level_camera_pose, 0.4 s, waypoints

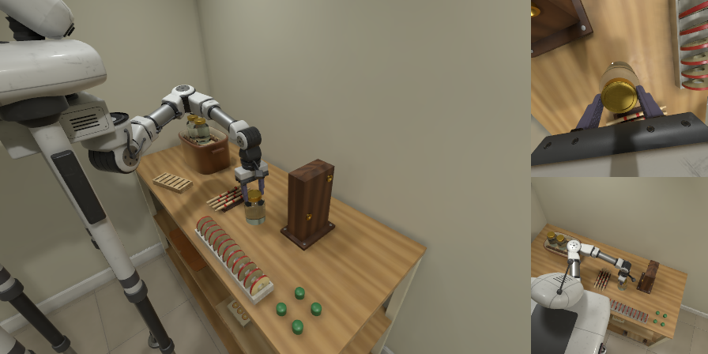R -66 535 743, 0 100 0, -83 0 -55, 57. Base. Camera 1456, -2 53 85, 100 4 0
R484634436500600500417500445057 B500500500

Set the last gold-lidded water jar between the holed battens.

R484627436500600500417500445047
